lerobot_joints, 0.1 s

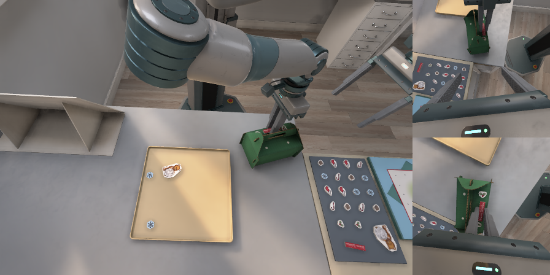R joints 89 23 -112 116 -107 72 -163, 514 -67 102, 10 -2 -99, -98 17 -10, 14. L joints 72 44 -74 104 94 -78 -42, 581 140 191, -7 -42 -91, -99 16 0, 120. Torso joints 769. Base. Camera 726 -437 644, -43 24 -87, 42 91 4
{"right_j1.pos": 89.5, "right_j2.pos": 23.0, "right_j3.pos": -111.8, "right_j4.pos": 115.8, "right_j5.pos": -106.7, "right_j6.pos": 72.3, "right_j7.pos": -163.4, "right_grip.pos": 11, "left_j1.pos": 71.5, "left_j2.pos": 43.7, "left_j3.pos": -73.7, "left_j4.pos": 104.0, "left_j5.pos": 94.3, "left_j6.pos": -77.6, "left_j7.pos": -42.1, "left_grip.pos": 93, "t1.pos": 769.4, "forward.pos": 0.0, "left.pos": 0.0, "turn_left.pos": 0.0}

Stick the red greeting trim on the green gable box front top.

{"right_j1.pos": 89.4, "right_j2.pos": 23.0, "right_j3.pos": -111.8, "right_j4.pos": 115.6, "right_j5.pos": -106.6, "right_j6.pos": 72.3, "right_j7.pos": -163.5, "right_grip.pos": 22, "left_j1.pos": 71.5, "left_j2.pos": 43.7, "left_j3.pos": -73.7, "left_j4.pos": 104.0, "left_j5.pos": 94.3, "left_j6.pos": -77.6, "left_j7.pos": -42.2, "left_grip.pos": 93, "t1.pos": 769.4, "forward.pos": 0.0, "left.pos": -0.1, "turn_left.pos": 0.0}
